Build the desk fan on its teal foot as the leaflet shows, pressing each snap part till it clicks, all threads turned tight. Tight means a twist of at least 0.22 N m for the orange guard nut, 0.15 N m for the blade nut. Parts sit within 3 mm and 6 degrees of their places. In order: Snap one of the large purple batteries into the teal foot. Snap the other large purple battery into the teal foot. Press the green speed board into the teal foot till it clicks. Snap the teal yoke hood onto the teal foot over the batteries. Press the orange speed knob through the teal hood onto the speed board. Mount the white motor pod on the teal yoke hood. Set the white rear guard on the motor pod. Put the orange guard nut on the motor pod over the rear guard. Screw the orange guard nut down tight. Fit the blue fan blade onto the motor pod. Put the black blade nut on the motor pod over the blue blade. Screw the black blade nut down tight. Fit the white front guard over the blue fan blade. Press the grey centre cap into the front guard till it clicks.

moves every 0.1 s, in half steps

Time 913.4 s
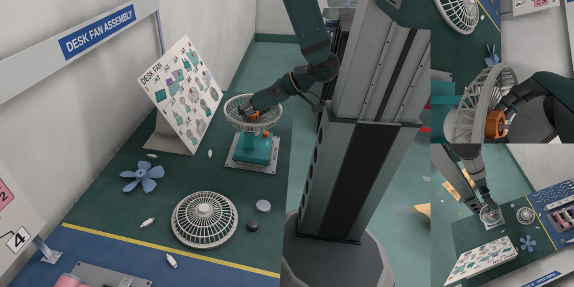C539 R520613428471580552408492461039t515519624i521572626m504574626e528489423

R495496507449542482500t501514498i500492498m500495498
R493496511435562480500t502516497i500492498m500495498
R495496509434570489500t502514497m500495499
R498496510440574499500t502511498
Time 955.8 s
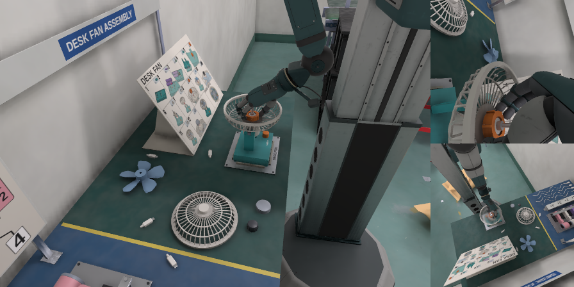C539 R520614428486592537402493480037t515522624i521574625m504574624e530482424

R493496511436572490500t501511498i500492499m500496500
R497498513441574504500t501509499i499491499
R500498513446574516500t501510499
R505498509450574527500t501512498i499491499m500497500
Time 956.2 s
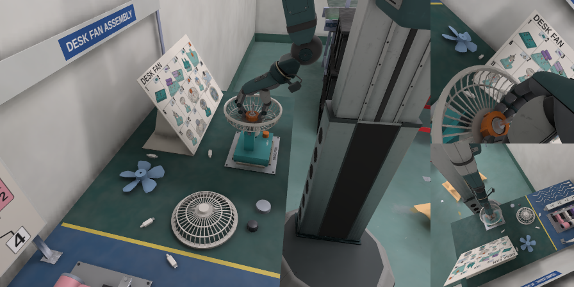C539 R520614429493600497407495537035t515522624i521573625m504571625e532477429

R508498509453570541500
R512502508454566555500t502513497i500490498
R513502507459558561500
R511502504474534541500
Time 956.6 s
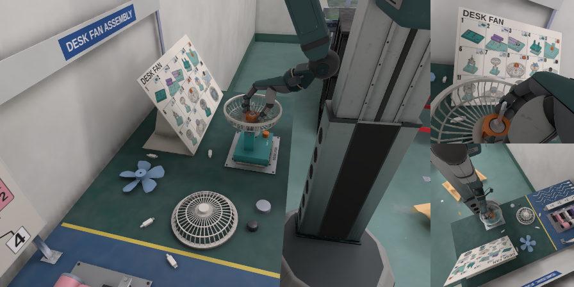C539 R520613429452585476439487578032t514523624i522569625m504571625e532493434

Rt503514497i499495499m500495498
R500500503498502504500
hold
hold
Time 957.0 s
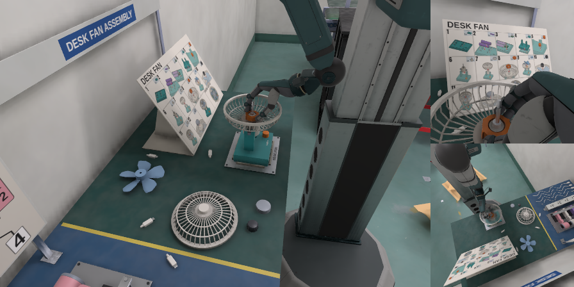C539 R521613429445580475445487582032t515523624i521569625m504571625e532497435

Rt502510498i500497499m500497499
Rt501504500i500499500m500499500
Rt500499500i500501500m500501500
Rt500497500i500504500m500503500
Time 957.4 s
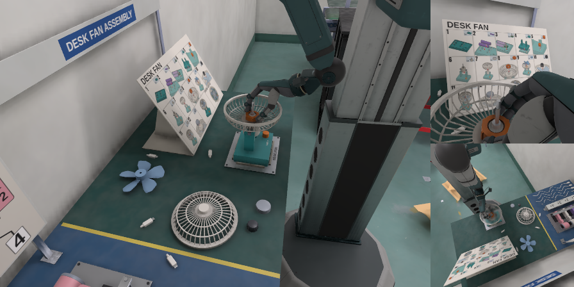C539 R521613429445580475445487582034t514521624i521569625m504571625e532497435

Rt500496499i500506500m500506500
Rt500494500i500507501
Ri500506501m500504500
Rt501498500
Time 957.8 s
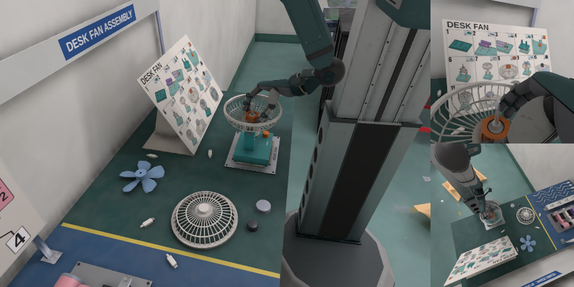C539 R521613430445580476444487582047t514515624i521577625m504577625e532497435

R499500498503496495500
R492500496519476469500
R487498497536452445500
R488496494543438442500
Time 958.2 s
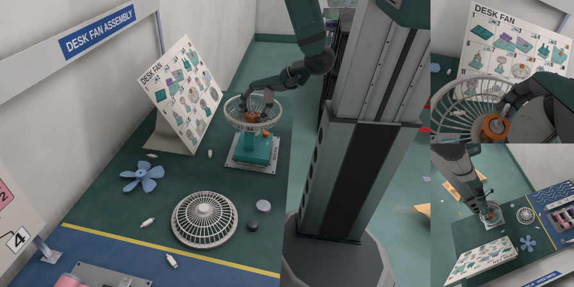C539 R520614429473595482424490564048t515515624i521578626m504578625e532487433

R491496492545432451500
R495498491548428464500
R497498490551426477500
R500500490556426490500
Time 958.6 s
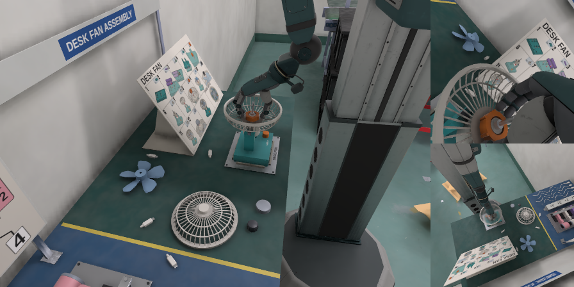C539 R520613429497599513401495513048t515515624i521578626m504578625e532476428

R503502487560428501500
R508504488567430513500
R508504488566438521500
R507504492543464514500
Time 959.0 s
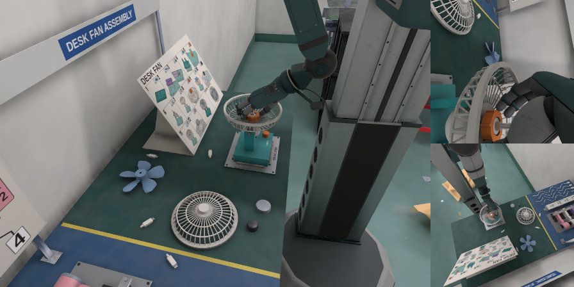C539 R521614428473582550408492463048t515515624i521578626m504578625e529486423

R503502497515488506500
hold
R500500500
R500500500500500500500t500506501i500494500m500495501
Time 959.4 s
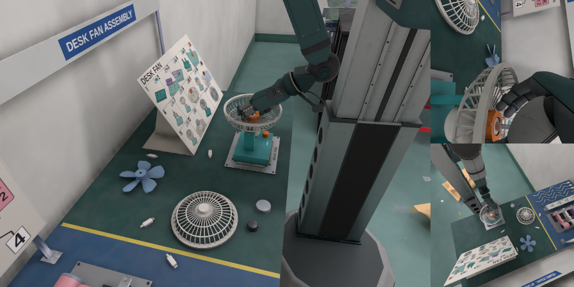C539 R521614428471580552408492461047t515516624i521578626m504578625e528489423

Rt500502500i500499499m500500501
R500500500t500506500i500496500m500499500
Rt500510498i500495499m500498499
R498500501494504499500t501513498i499492499m500496499
R494498505468526490500
